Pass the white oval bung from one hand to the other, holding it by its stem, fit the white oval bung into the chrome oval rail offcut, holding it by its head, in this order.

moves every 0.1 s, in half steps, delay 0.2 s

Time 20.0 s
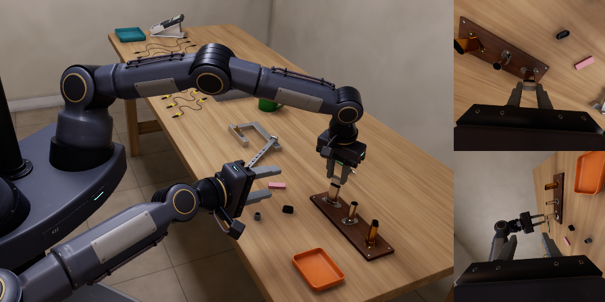C532 R530623424581517556479598501053e426616337 L579655471512598513425500566028e495582471

L496498502
hold
hold
hold
L498502500
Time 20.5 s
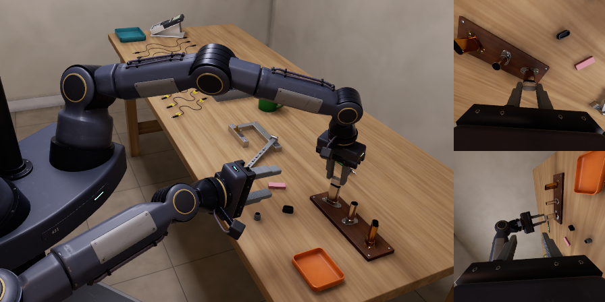C532 R530623425581517556479598501053e426616337 L579655471512598513425500566028e495582471

L498506502
L496508502
L496508500
L498510500
L498512502
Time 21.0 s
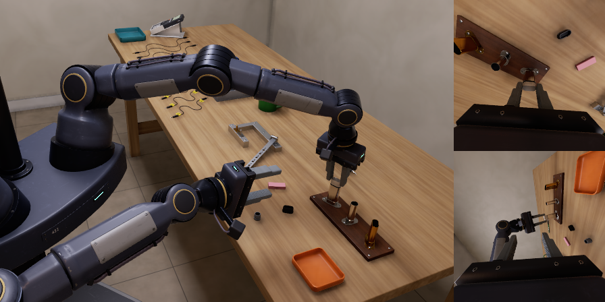C532 R530623424581517556479598501053e426616337 L579657472512598513425500566028e495582471

L498516502
L498522502498500502500
L498524502
R500500502 L498528502
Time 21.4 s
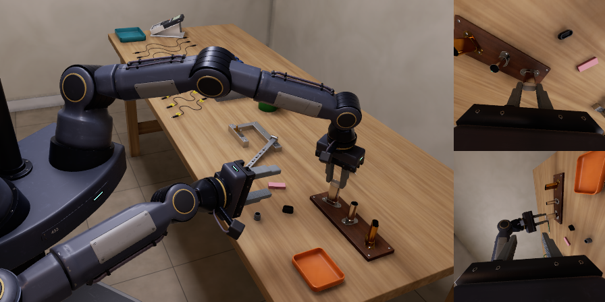C532 R530623424581517556479598501053e426616337 L579659471512598513425500566028e496583471

L498532502
L498530504
hold
L498530504
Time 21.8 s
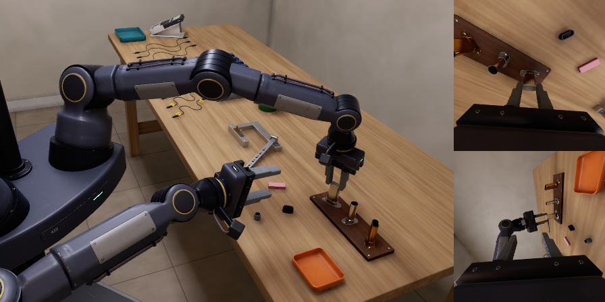C532 R530623424581517556479598501053e426617338 L579660471512598513425500566028e496585472

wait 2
L498518502
L496506502
L496500502500500500500
L496494502
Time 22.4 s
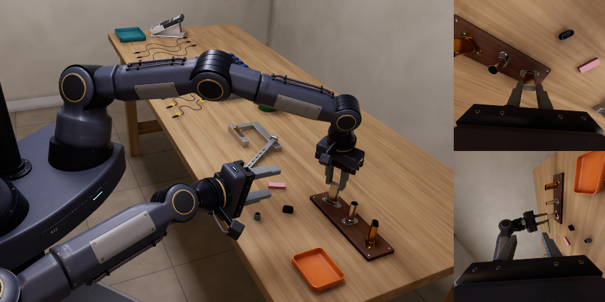C532 R529623424581517556479598501053e426616338 L579660471512598513425500566028e496585472

L496492502
hold
hold
hold
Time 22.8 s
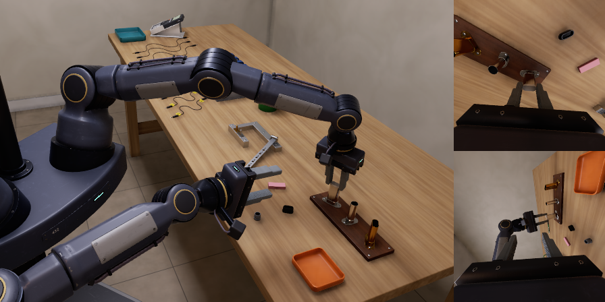C532 R530624425581517556479598501053e426617337 L579660471511599513425500566028e496584471

L496492500500500500526
hold
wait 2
L496492502
hold
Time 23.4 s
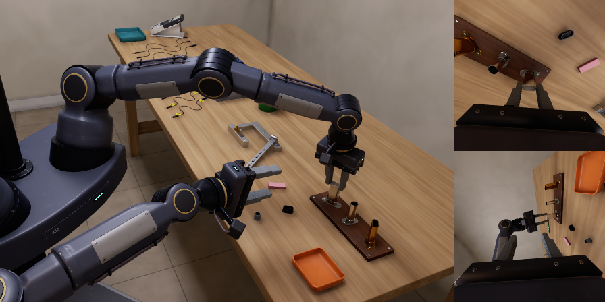C532 R530623425581517556479598501053e426617337 L579659471511599513425500566037e496584472

hold
hold
L496490500
L492472497
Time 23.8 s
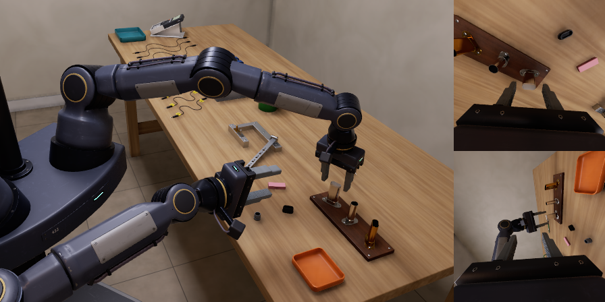C532 R530624425581517556479598501053e426617337 L579659472511599513425500566054e496584472

L488450497
L482432497
L480424498
L478430498e479458490
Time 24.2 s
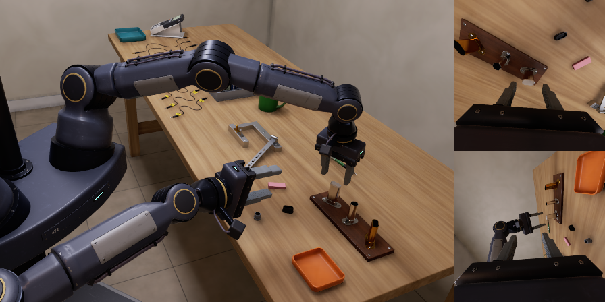C532 R530623425581517556479598501053e426617337 L578654471511599513425500566054e495580471

L480446500
L486464501
R498500500 L492480501
hold
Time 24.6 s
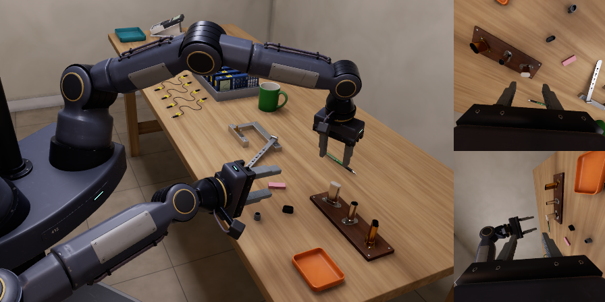C532 R530623425581517556479598501053e426617338 L574638471512599513425500566054e490569470

hold
hold
hold
hold
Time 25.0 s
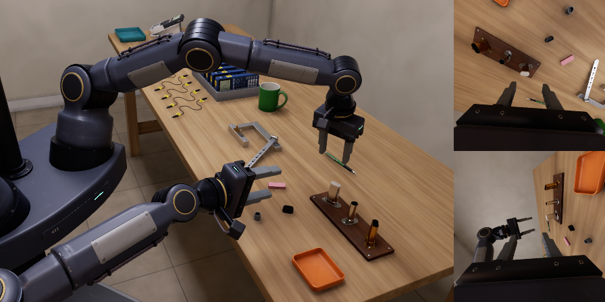C532 R530624425581517556479598501053e426617337 L574637471511599513425500566054e489568470

hold
hold
hold
hold
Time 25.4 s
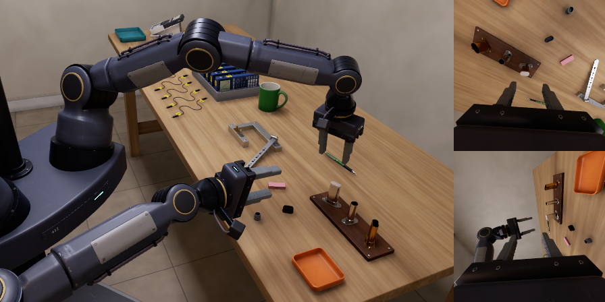C532 R530624425581517556479598501053e426617337 L574637471511599513425500566054e489568470

hold
hold
hold
hold
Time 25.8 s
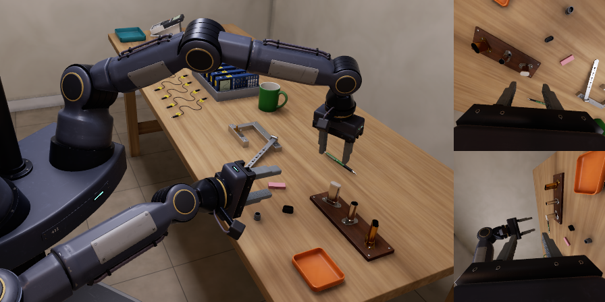C532 R530624425581517556479598501053e426617337 L574637471511599513425500566054e489568470

done
